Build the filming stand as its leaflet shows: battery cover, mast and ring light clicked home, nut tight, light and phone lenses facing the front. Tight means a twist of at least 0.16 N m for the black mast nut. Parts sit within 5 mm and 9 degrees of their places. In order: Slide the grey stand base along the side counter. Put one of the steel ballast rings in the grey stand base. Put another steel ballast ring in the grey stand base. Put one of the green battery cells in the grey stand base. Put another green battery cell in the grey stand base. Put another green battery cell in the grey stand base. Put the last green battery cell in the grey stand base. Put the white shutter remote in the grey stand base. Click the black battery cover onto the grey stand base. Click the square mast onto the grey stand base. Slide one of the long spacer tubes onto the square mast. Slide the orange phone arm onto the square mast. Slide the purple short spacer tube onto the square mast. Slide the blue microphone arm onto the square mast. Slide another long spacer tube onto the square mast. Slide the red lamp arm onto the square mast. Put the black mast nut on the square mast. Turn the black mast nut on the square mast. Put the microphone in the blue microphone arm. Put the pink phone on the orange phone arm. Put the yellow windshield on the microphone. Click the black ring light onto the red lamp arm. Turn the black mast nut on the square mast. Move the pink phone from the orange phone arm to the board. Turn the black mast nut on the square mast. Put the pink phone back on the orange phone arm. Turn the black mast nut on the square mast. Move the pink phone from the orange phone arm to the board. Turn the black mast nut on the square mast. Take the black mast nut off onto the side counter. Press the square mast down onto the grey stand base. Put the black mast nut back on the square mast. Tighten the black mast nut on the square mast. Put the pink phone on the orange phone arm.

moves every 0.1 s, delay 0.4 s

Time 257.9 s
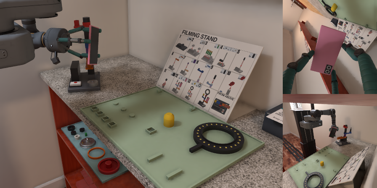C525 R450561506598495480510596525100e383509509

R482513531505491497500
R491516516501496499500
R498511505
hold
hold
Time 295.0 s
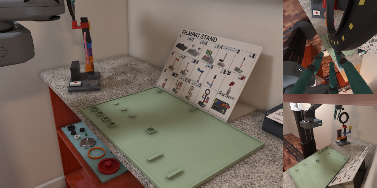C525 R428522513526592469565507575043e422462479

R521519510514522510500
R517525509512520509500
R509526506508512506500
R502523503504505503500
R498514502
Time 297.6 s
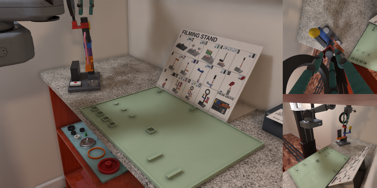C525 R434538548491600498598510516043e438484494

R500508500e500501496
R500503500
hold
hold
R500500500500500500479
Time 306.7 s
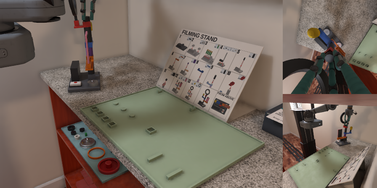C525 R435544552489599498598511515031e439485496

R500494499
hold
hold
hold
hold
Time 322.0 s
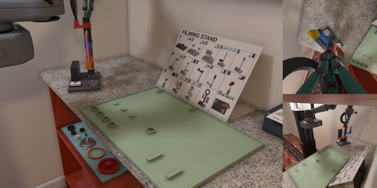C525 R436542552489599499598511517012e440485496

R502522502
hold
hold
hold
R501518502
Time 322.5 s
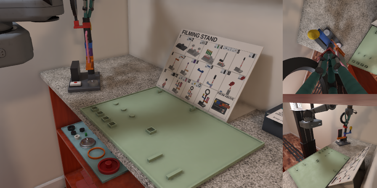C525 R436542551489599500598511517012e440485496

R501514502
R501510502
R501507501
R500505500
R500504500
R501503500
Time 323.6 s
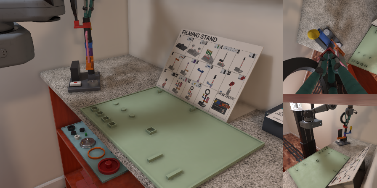C525 R436542552489599498598512517012e440484496

R500497501
R500495501
R500495500
R501496500
R500498500
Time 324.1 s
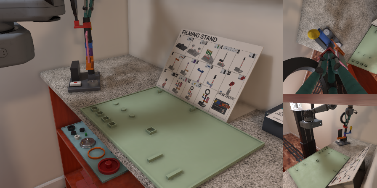C525 R437542552489599498598512517013e440484497

R500499500
hold
hold
R500500486e501502488
R500498472e501500472
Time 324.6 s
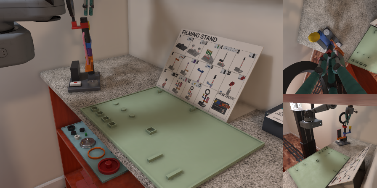C525 R437540552489599498598511517014e440482497

R501495458
R499494450
R498495447
R496495448499500500486
R496496447e485490453
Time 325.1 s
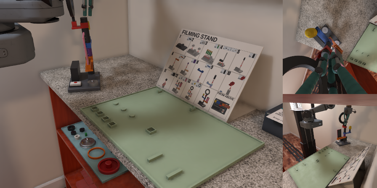C525 R437539542489599499598511517014e440482486

R495496448497498500500e481489454
R494497453495495498500e480482465
R494497460492491495500e484467476
R494498463490488493500e487459481
R493499462488483490500e486462488
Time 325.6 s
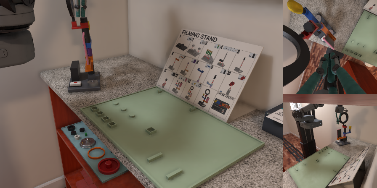C525 R435536513490599499598510518003e432477458

R490500460485479488500e485470494
R486502463484477487500e484479503
R483506472483476488500e484489513
R482512488482476489500e484501529
R483516503483476489500e482507543
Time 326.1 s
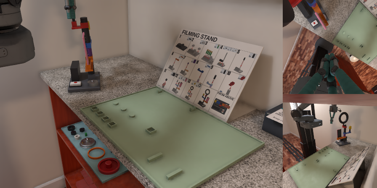C525 R431536492507598481591501541002e423459448

R486517513483476489500e478512551
R489516519483476490500e474518551
R491514521483477490500
R494513521484477491500
R496513521484476491500
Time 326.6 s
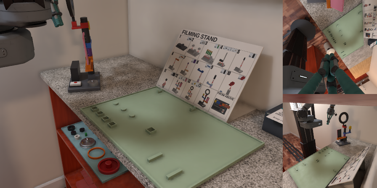C525 R422542487540584463564503577002e413459464

R496512522483476491500
R497512524483477491500
R497512524483477491500
R498512524482477491500
R498512524482477491500
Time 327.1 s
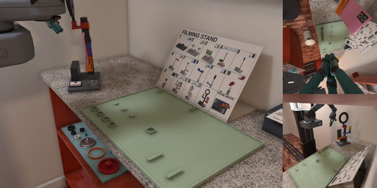C525 R419549498570562463528523593002e397472485

R498512526482478491500
R499513527482478491500
R499514528482478491500
R499515530481478491500
R499517533481479490500
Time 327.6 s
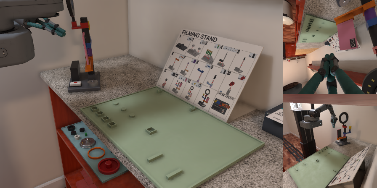C525 R418556512590538480497552585002e380486497

R500520537482480490500
R501523541486484493500
R502526543491490496500
R504528543496495498500
R506528541
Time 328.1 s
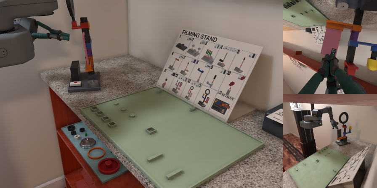C525 R418564529598517507482581556002e368502503

R507525535
R507521527
R506517520
R505514515
R503508508
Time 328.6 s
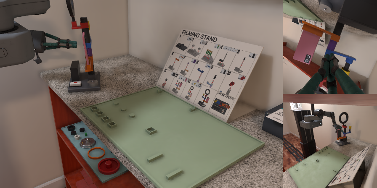C525 R420580552598513514482586547002e368520515

hold
hold
hold
hold
R506501501
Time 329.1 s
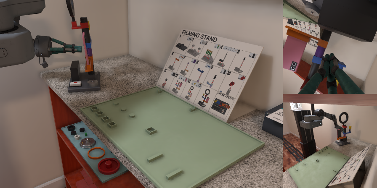C525 R422584558598514515481586548002e369527518

R512502501500500501500
R518503502
R521503503
R518502503
R513502502
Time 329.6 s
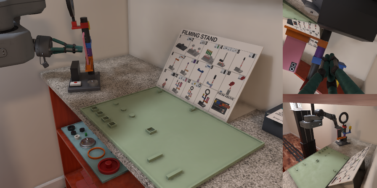C525 R424585558598514515480586548002e372526518

R506501499
R503500496e505501495
R500500496e501501497
R501500497e501500498
R500500497e500499499
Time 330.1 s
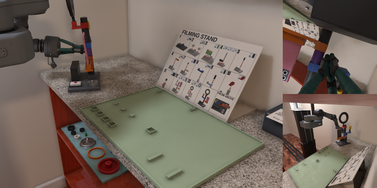C525 R433586559598515515480586548002e377526519

R501500496
hold
hold
hold
R500500499
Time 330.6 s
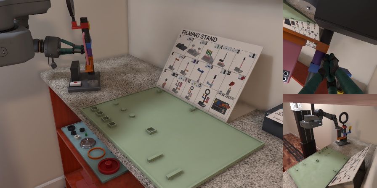C525 R433586558598515516479585548002e378526518

R500500501
R500500504
R497500506
R489498503
R480496499
R477491496
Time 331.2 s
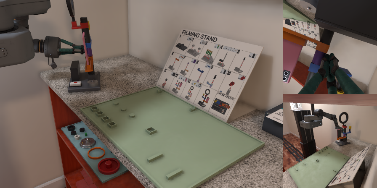C525 R433586558598515515480586548002e378527518

R479483496
R485469496
R493457496
R502456497
R511463500
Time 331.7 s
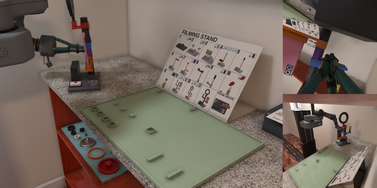C525 R424583558598515516479586547002e371524518

R518477503
R521489503
R519497501
R513500498
R507501496
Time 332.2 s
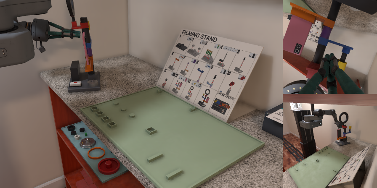C525 R425562557598516515479585548002e375505516

R502500496
R501500496
R501500496
hold
hold
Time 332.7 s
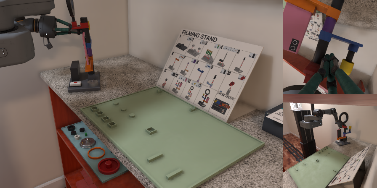C525 R431562557598515516479585548002e379504516

hold
R500500503
R498500506
R491499505
R482499502
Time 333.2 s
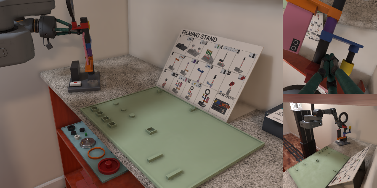C525 R432562556598515516479586548002e379504515

R475499500
R470499500
R464497498
R460494493
R467482481
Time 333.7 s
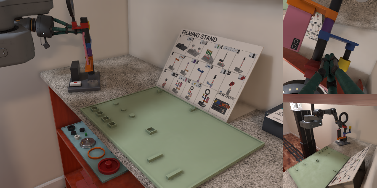C525 R423561558598515515480586548002e374505516

R478471469500501500500
R489467464503504503500e499467478
R496469464507510506500
R500475470512516509500
R501481476516520512500
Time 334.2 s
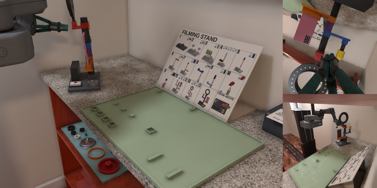C525 R407554550598515516479585547002e362498511

R503484480519522513500
R504486481519523513500
R505487482518523512500
R504489484518523511500
R504490485518523511500
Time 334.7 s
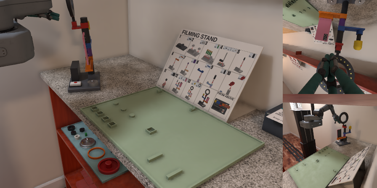C525 R406541535594533495481567572002e370482505

R504490485518523511500
R505490486517524511500
R506490486517524510500
R506490487517524510500
R506491488516525510500
